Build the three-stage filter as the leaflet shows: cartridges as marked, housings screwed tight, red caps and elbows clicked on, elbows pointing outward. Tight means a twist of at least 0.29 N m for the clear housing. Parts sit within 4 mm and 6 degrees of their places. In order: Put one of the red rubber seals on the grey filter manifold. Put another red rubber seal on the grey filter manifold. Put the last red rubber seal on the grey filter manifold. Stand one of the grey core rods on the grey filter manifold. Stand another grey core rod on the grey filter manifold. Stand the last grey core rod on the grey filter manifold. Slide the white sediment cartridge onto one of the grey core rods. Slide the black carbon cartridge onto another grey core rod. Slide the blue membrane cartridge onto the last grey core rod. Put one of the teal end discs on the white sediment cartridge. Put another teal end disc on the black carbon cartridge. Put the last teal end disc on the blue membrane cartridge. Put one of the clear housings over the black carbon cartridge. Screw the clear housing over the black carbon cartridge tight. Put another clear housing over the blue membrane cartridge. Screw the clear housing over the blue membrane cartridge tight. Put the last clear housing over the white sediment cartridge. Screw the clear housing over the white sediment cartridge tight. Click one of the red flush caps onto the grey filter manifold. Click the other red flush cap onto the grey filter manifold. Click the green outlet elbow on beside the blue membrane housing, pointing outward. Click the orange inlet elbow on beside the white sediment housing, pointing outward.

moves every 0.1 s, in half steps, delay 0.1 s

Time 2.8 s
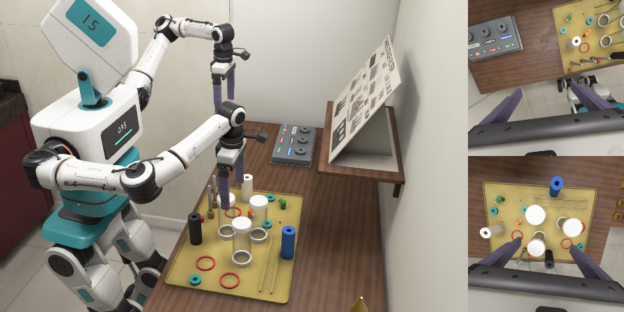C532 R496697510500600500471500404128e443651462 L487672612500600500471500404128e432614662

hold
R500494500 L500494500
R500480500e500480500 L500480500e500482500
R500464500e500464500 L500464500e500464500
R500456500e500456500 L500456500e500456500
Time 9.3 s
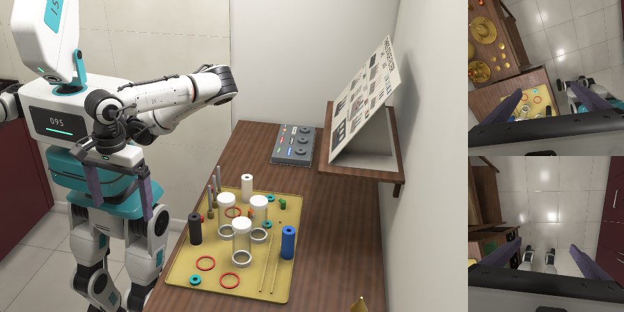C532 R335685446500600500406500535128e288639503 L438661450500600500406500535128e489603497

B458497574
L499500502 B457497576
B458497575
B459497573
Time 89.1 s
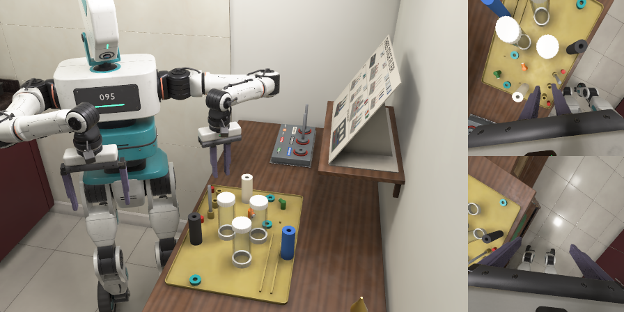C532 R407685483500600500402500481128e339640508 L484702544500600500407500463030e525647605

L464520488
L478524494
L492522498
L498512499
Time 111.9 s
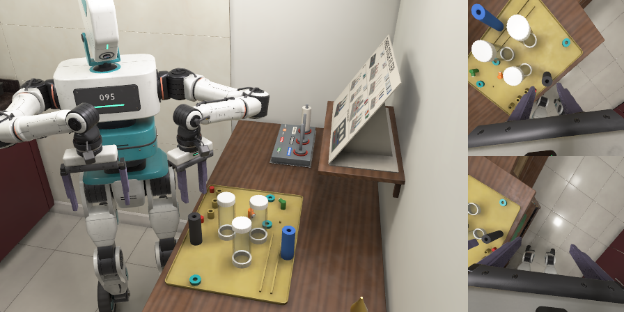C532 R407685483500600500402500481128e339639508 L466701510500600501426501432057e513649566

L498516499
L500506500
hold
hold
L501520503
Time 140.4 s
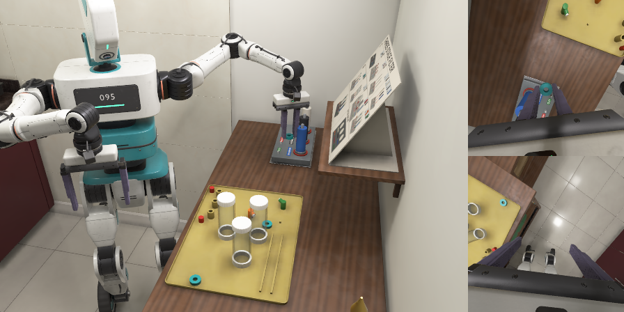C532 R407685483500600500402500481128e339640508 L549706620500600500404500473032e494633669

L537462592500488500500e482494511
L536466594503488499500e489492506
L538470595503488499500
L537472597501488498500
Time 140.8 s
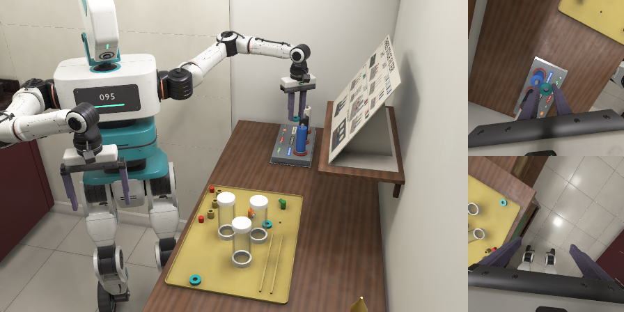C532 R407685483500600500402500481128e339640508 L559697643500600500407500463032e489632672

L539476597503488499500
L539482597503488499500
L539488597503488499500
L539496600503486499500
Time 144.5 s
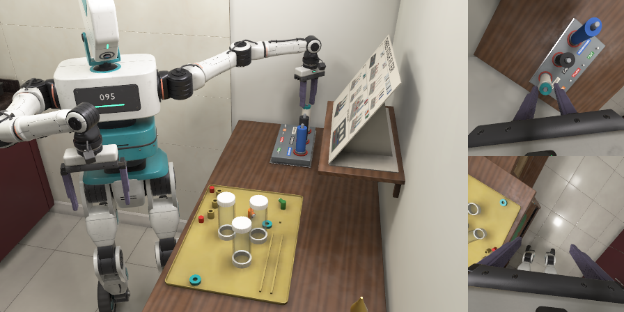C532 R407685483500600500402500481128e339640508 L574702681500600500417500444042e500638664

L491480410500470500500
L489492400500466500509
L487498395498464499500
L485500396497464501500
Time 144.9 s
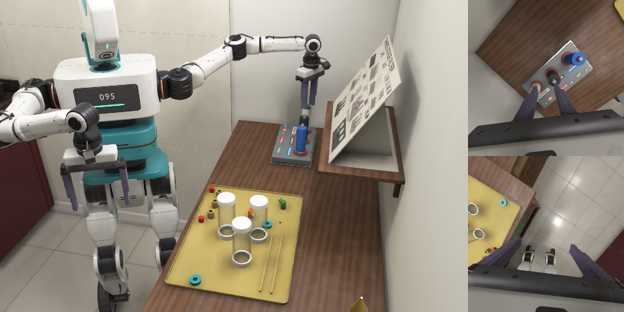C532 R407685483500600500402500481128e339639508 L572698664500600501430501429042e497634667

L484500398497464501500
L483502395497464501500
L480502396497464501500
L477504397499464502500
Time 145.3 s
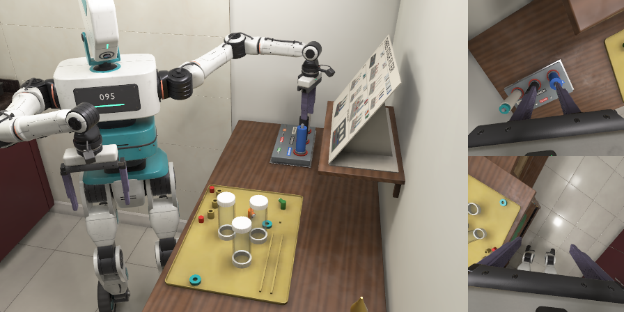C532 R407685483500600500402500481128e339639508 L568698641501600501452501412051e497632666

L477512399499464502500
L476522400498464499500
L474532404498466499500
L473536406497466501500
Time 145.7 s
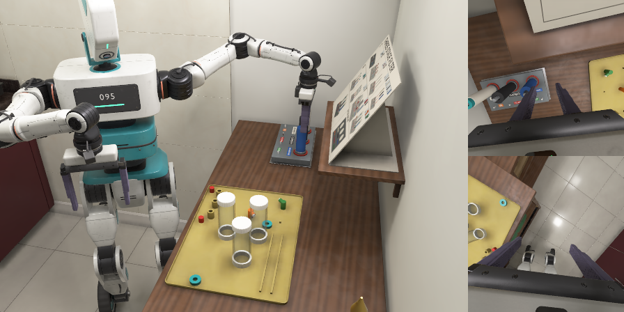C532 R407685483500600500402500481128e339639508 L563701618500600501478501403051e501631661

L472538408497466501500
L470538409500466500500
L468538408500466500500
L468538408497468501500
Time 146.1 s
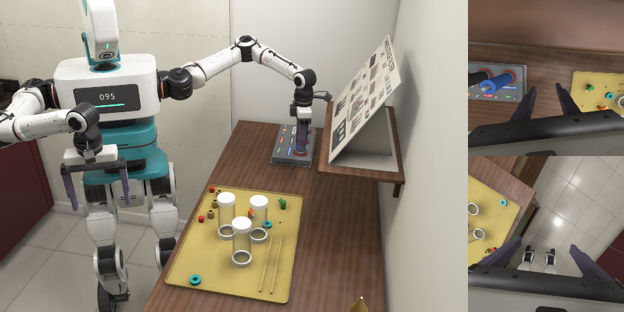C532 R407685483500600500402500481128e339639508 L556709597500600501504501400051e508632654

L467538410497468501500
L464538411500466500500
L463538410498466499500
L462540412498466499500
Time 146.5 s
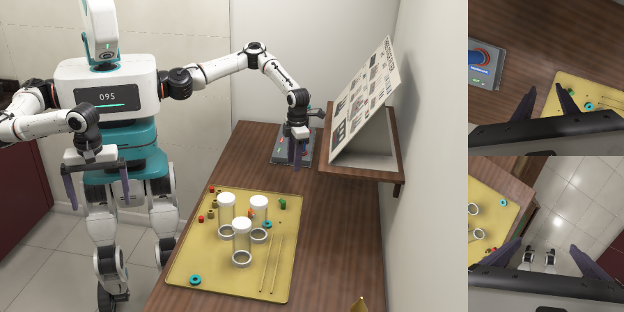C532 R407685483500600500402500481128e339639508 L549717577500600501529501404051e516635642

L459538413498466499500
L458536414500468500500
L460522420500470500500
L465500429498472499500
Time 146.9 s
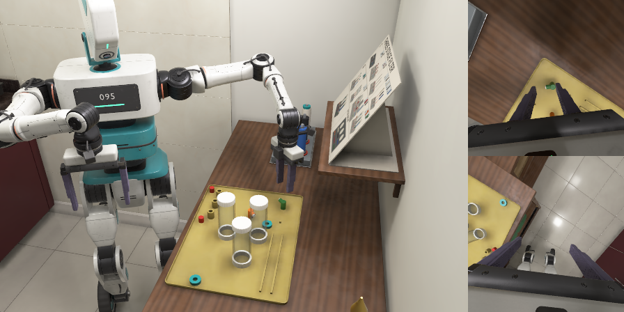C532 R407685483500600500402500481128e339639508 L539726557500600501552501415051e522642628

L471462444498478499500
L477428459498484499500
L481410465500488500500
L480408467500488500500
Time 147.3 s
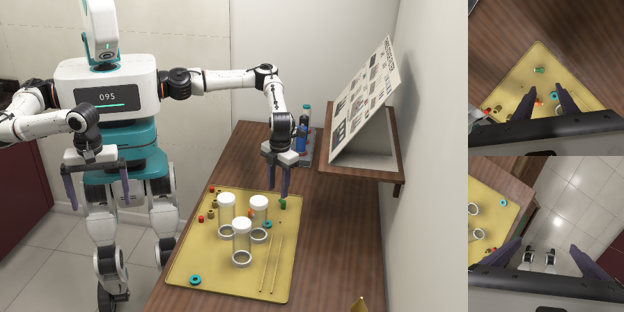C532 R407685483500600500402500481128e339639508 L532716544501600500567500426051e525647617

L477418460500484500500
L475436455500482500500
L475466455502482501500
L478494461502486501500
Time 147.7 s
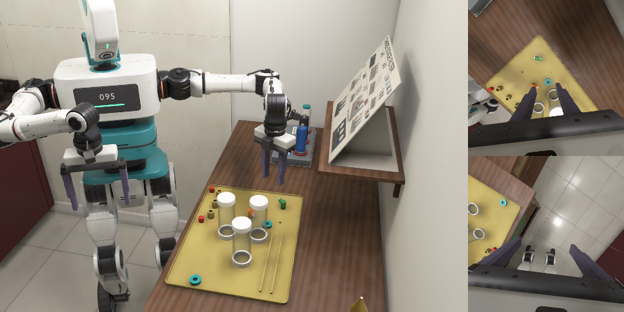C532 R407685483500600500402500481128e339639508 L528701536501600500575499433051e525649609

L486514478500492500500
L493522490
L499518497
hold
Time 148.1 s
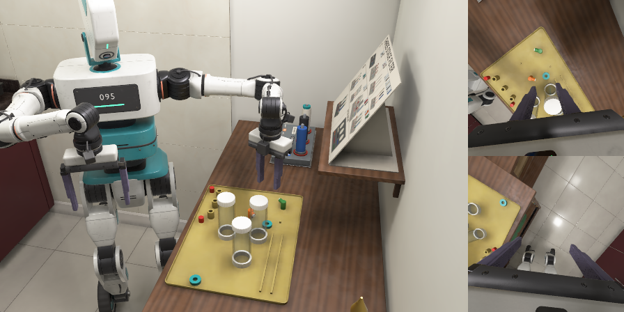C532 R407685483500600500402500481128e339639508 L524702530500600500579500439051e525651603

hold
hold
L501518503499500502500
L501540503
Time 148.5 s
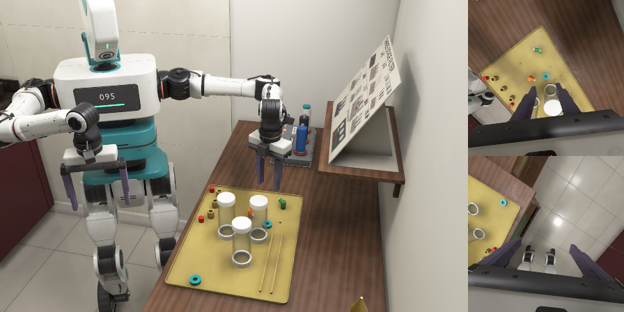C532 R407685483500600500402500481128e339639508 L524703530500600500579500439051e525652603

L501564503
L500580500498500499500
L500588500
L500588500
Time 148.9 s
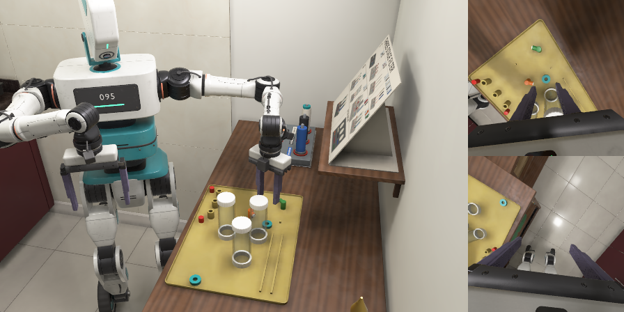C532 R407685483500600500402500481128e339639508 L524719530500600500579500439051e525653606

L500582500e500508496
L500572500
L501560498
L500552500
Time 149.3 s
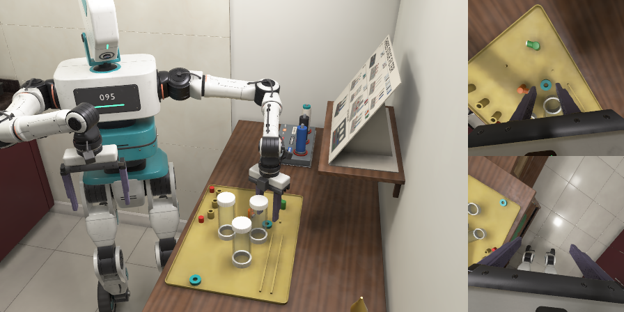C532 R407685483500600500402500481128e339640508 L524736531500600500579500439051e525656605

L500538500
L500526500
L500512500
hold
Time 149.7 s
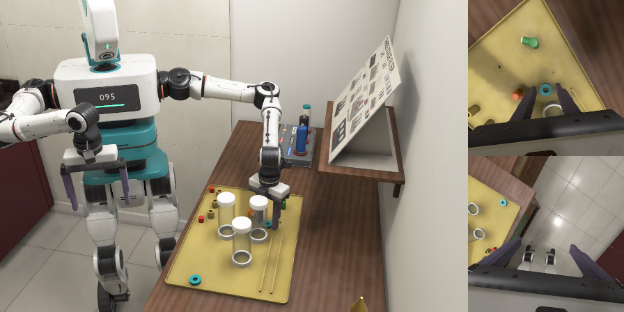C532 R407685483500600500402500481128e339640508 L524744530500600500579500439051e525658604

hold
L500500500500500500468
hold
hold
hold
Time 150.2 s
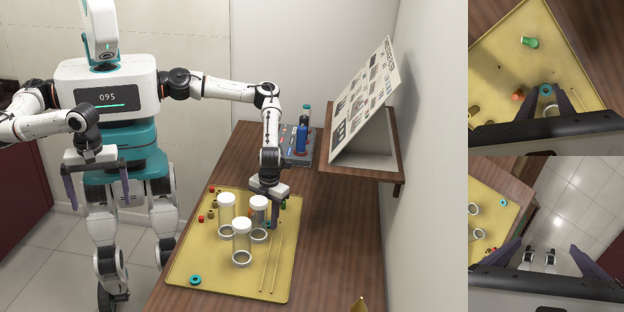C532 R407685483500600500402500481128e339640508 L525744530500600499579500439033e525658604

hold
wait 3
L501480503
L503458508
L511440529500502500500
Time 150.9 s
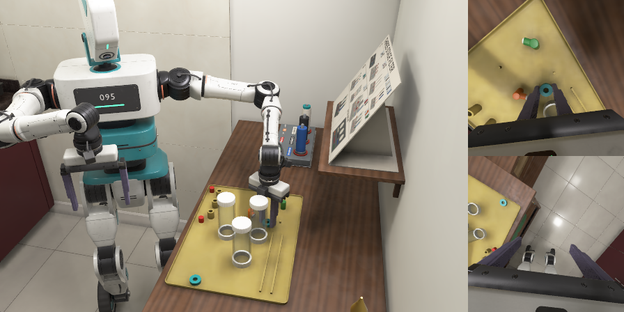C532 R407685483500600500402500481128e339640508 L525741531500600499579500439033e525657604

L518432552
L524436571502504501500
L527444583502508501500
L529452589499508502500
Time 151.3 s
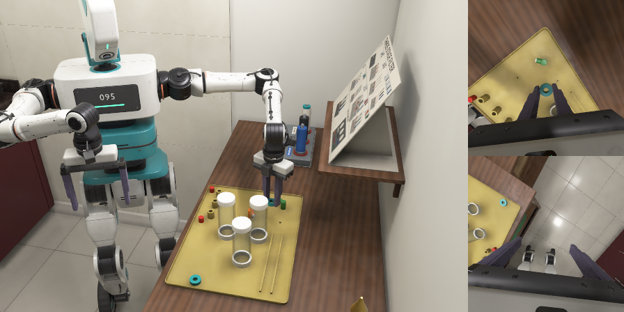C532 R407685483500600500402500481128e339640508 L529727543500600499577499436033e525650616

L529460593501506503500
L530464596502506501500
L533466595502508501500e466464579
L532468597502508501500
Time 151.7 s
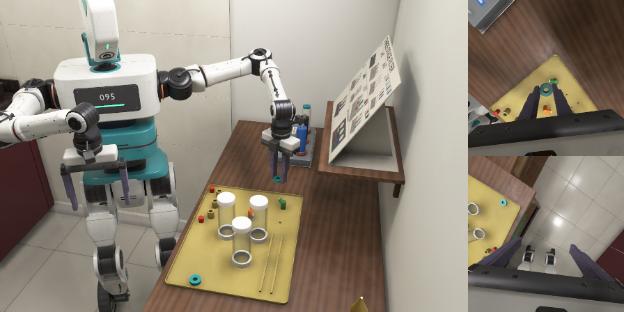C532 R407685483500600500402500481128e339640508 L536718564500600499574499432033e520638635

L532470597502508501500
L532470597502508501500
L533468595500506500500
L532470597501506498500
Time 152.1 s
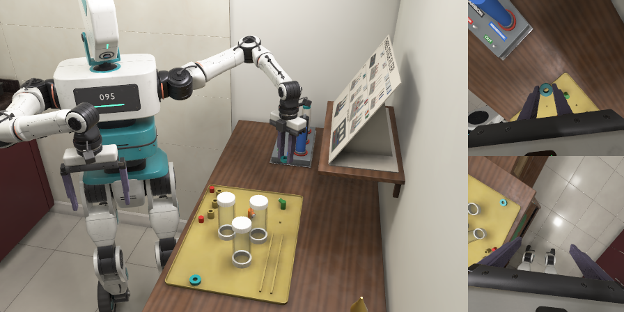C532 R407685483500600500402500481128e339640508 L544710588499600499569499428033e508629653

L532470597503508499500
L532468597502508501500e462496540
L532470597502508501500
L532470597500508500500
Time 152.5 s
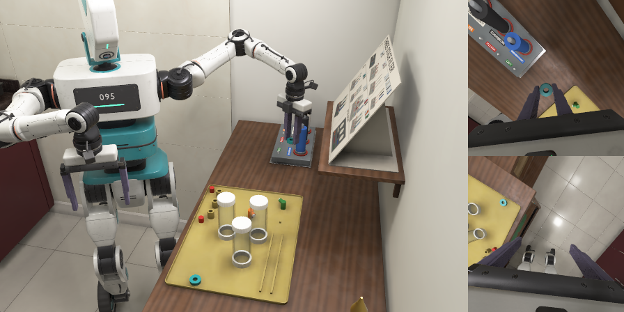C532 R407685483500600500402500481128e339639508 L551704607499600499565499424033e501628661

L532470597500506500500
L532470597503506499500
L533472595503508499500
L534474597501508498500
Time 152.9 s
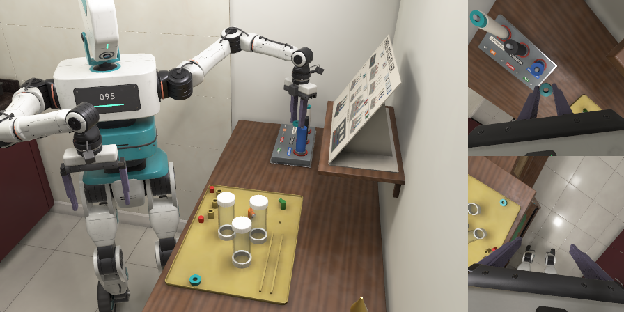C532 R407685483500600500402500481128e339639508 L559696631499600499560500420033e493627667

L534478597501508498500
L534488597503508499500
L531502594502508501500
L526522576
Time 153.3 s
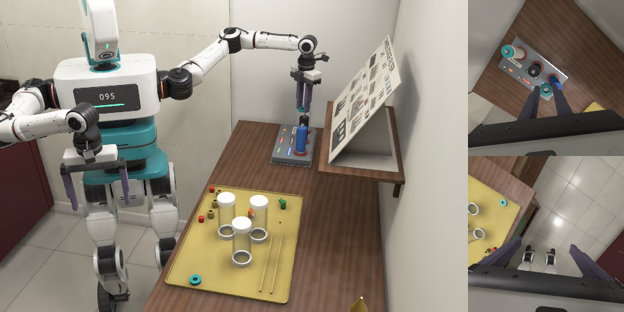C532 R407685483500600500402500481128e339639508 L566694653499600498555499416033e493628668

L519536553503504499500
L512536527
L505530509
L501516503
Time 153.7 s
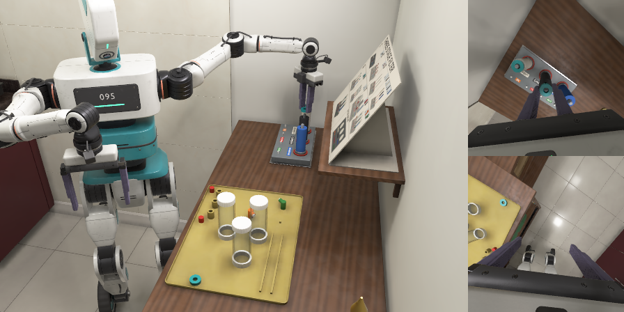C532 R407685483500600500402500481128e339639508 L569700660499600499553500415033e494632668

L500504500
hold
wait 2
L502502501
L502504501
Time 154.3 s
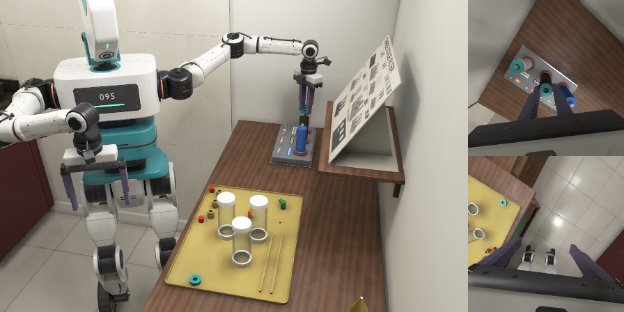C532 R407685483500600500402500481128e339639508 L569702661500600500554500416033e494633668

L502508501
L500510500
L500512500
L500512500
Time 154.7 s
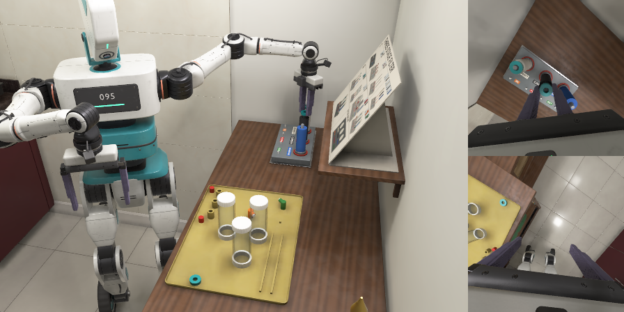C532 R407685483500600500402500481128e339639508 L569704661499600500553500416033e495633668

L500510500
L500510500
L500510500
L500508500500500500514
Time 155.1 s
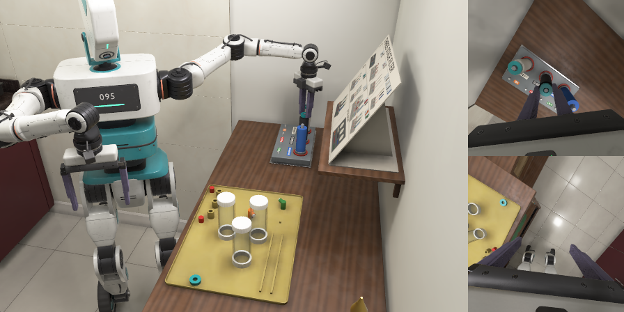C532 R407685483500600500402500481128e339639508 L569706661499600500554500416033e495634668

L500504500500500500509
hold
hold
hold
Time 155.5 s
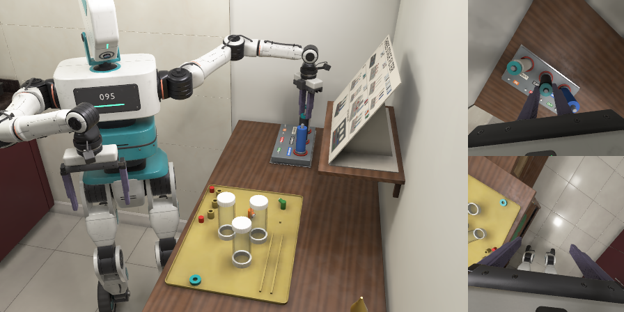C532 R407685483500600500402500481128e339639508 L569707661499600500554500416043e495635668

hold
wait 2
L497480496
L494460489500504500500
L486450465500512500500
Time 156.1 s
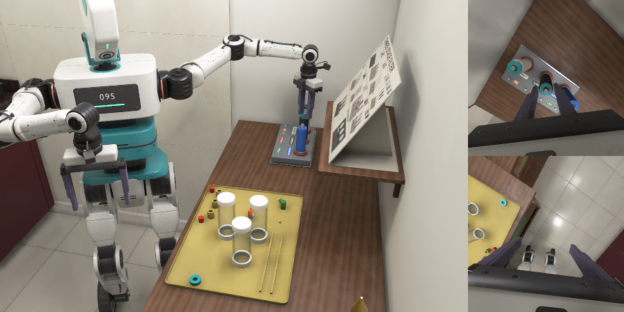C532 R407685483500600500402500481128e339639508 L569705660499600500554500416042e495634668

L474448437500520500500
L466458416500526500500
L462474407500530500509
L460486402497532501500
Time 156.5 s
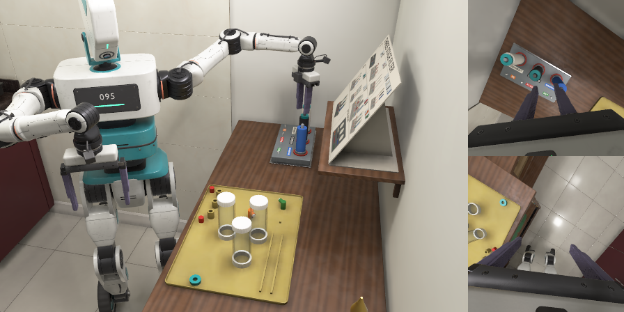C532 R407685483500600500402500481128e339639508 L564694648500600500541500409042e492628669

L458492401497532501500
L456498400499532502500
L456502400499532502500
L458502401499534502500
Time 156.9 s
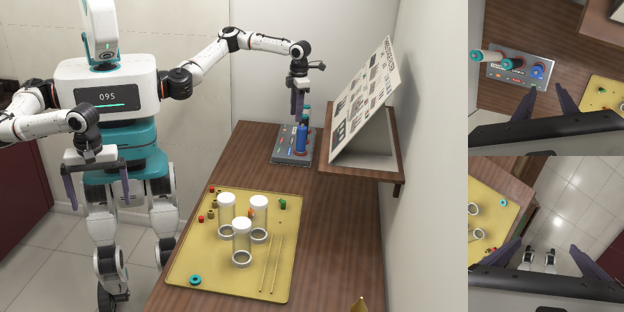C532 R407685483500600500402500481128e339639508 L553692623500600500514500401051e493626667

L457502403497532501500
L455502402497532501500
L455502402499532502500e539512469
L454502404500532500500
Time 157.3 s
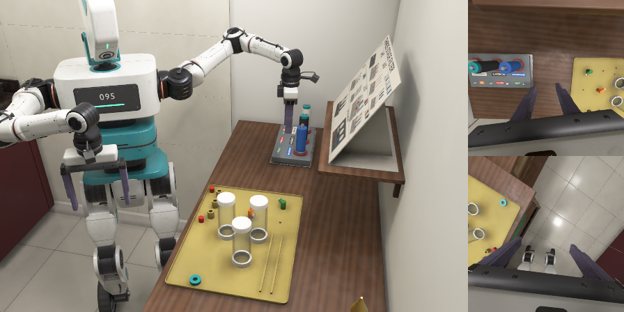C532 R407685483500600500402500481128e339639508 L544693604500600500492500400051e498626663

L454502404500532500500
L453502403499532502500
L453504403497532501500
L453504403497532501500
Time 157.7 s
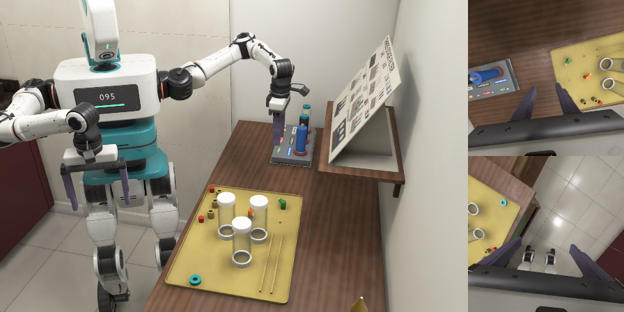C532 R407685483500600500402500481128e339640508 L534693583500600501468501405051e508629653

L452502405499532502500
L452502405500532500500
L452502405498532499500
L452502405497532501500
